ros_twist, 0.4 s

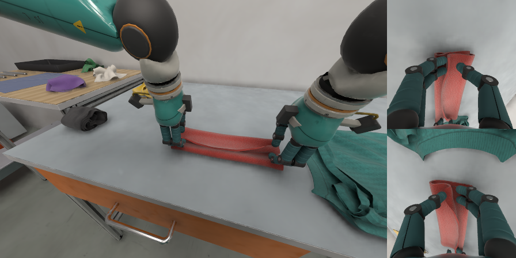R 456 -117 194, 34 2 -94, -94 -3 -34, 18, tips 0 -18 145, 12 17 146, -12 17 147. L 451 125 197, 35 1 -94, 94 5 35, 18, tips 0 18 145, 12 -17 147, -12 -17 147. Base. Head 14 35. Camera 193 22 410, 79 20 -58, 25 -97 0

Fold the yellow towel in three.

right_twist: {linear: {x: -0.006, y: -0.001, z: 0.002}, angular: {x: -0.01, y: 0.11, z: 0.00}}
right_gripper: {position: 0.000}
right_thumb: {thumb_x: 0.000, thumb_y: 0.029, thumb_z: -0.010}
right_index: {index_x: 0.000, index_y: -0.020, index_z: -0.006}
right_middle: {middle_x: 0.000, middle_y: -0.024, middle_z: -0.009}
left_twist: {linear: {x: -0.004, y: -0.001, z: -0.001}, angular: {x: -0.01, y: 0.12, z: 0.00}}
left_gripper: {position: 0.016}
left_thumb: {thumb_x: 0.000, thumb_y: 0.000, thumb_z: 0.000}
left_index: {index_x: 0.000, index_y: 0.000, index_z: 0.000}
left_middle: {middle_x: 0.000, middle_y: 0.000, middle_z: 0.000}
cmd_vel: {linear: {x: 0.000, y: 0.000}, angular: {z: 0.000}}
head: {pan: 0.00, tilt: 0.00}
